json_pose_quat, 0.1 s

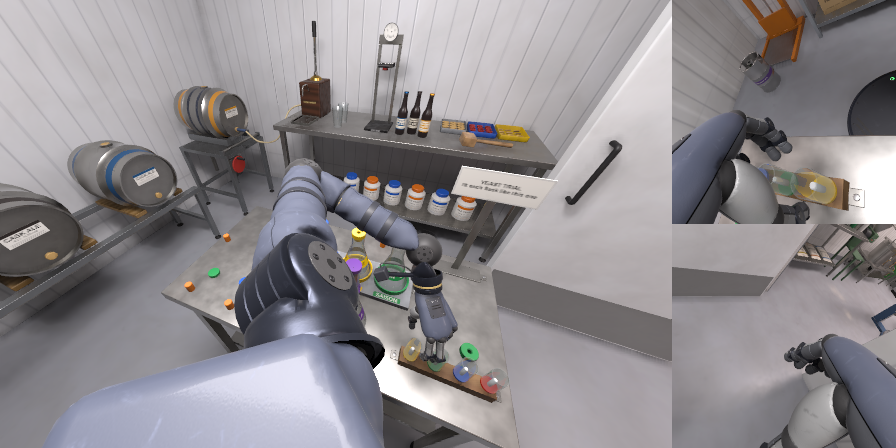R 515 -82 444, 0 0 -100, 100 0 0, 96, tips 15 -12 123, 21 106 124, 4 106 125, -13 107 122, -28 104 102. L 322 242 140, 0 0 -100, 4 100 0, 52, tips 15 -13 124, 24 -80 125, 6 -81 125, -10 -40 66, -21 -39 60. Head 75 41. Camera 73 81 693, 20 73 -66, 96 -27 0
{"right": {"position": [0.515, -0.082, 0.444], "rotation": [0.000, -0.707, -0.707, 0.000], "gripper": 0.096, "thumb": [0.015, -0.012, 0.123], "index": [0.021, 0.106, 0.124], "middle": [0.004, 0.106, 0.125], "ring": [-0.013, 0.107, 0.122], "little": [-0.028, 0.104, 0.102]}, "left": {"position": [0.322, 0.242, 0.140], "rotation": [0.001, 0.019, 1.000, 0.002], "gripper": 0.052, "thumb": [0.015, -0.013, 0.124], "index": [0.024, -0.080, 0.125], "middle": [0.006, -0.081, 0.125], "ring": [-0.010, -0.040, 0.066], "little": [-0.021, -0.039, 0.060]}, "head": [1.301, 0.715]}

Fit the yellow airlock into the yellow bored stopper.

{"right": {"position": [0.516, -0.082, 0.444]}, "left": {"position": [0.320, 0.244, 0.122], "rotation": [0.001, 0.018, 1.000, 0.002], "thumb": [0.015, -0.014, 0.124], "index": [0.024, -0.081, 0.125], "ring": [-0.010, -0.041, 0.066], "little": [-0.021, -0.039, 0.059]}, "head": [1.299, 0.715]}
